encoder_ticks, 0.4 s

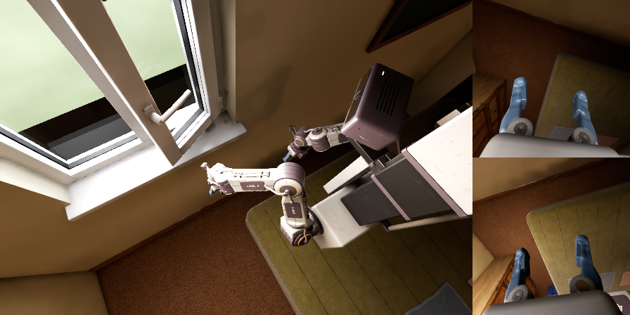R joints 148 -5 63 98 46 -52 21, 310 26 1182, 0 0 -100, 0 -100 0, 72. L joints 153 -6 -48 108 -38 -51 -12, 338 383 1182, 0 0 -100, 0 -100 0, 72. Torso joints 588. Base. Camera 68 461 2161, 34 -19 -92, -49 -87 0
3726,1991,2760,3169,2566,1460,2281,72,3790,1984,1500,3275,1610,1473,1910,72,588,0,0,2048

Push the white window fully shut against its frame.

3730,1991,2760,3166,2567,1455,2280,72,3793,1984,1501,3273,1610,1468,1911,72,631,0,0,2048
